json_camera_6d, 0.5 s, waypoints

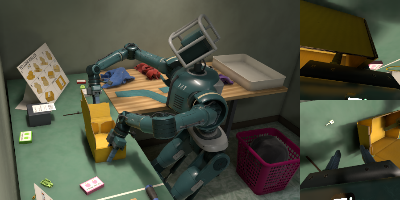R -290 45 1747, 9 100 1, 34 -3 -94, 60. L -196 266 1508, -44 87 22, 38 41 -83, 38. Base. Camera 991, 9 -87 -48
{"right": {"position": [-0.290, 0.045, 1.747], "rotation": [0.936, -0.085, 0.341, 0.341, -0.025, -0.940], "gripper": 0.060}, "left": {"position": [-0.196, 0.266, 1.508], "rotation": [0.810, 0.282, 0.514, 0.383, 0.410, -0.828], "gripper": 0.038}, "base": [0.000, 0.000, 0.000]}

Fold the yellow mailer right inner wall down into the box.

{"right": {"position": [-0.261, 0.075, 1.674], "rotation": [0.936, -0.085, 0.341, 0.341, -0.020, -0.940], "gripper": 0.060}, "left": {"position": [-0.198, 0.274, 1.511], "rotation": [0.803, 0.290, 0.521, 0.393, 0.401, -0.828], "gripper": 0.038}, "base": [0.000, 0.000, 0.000]}
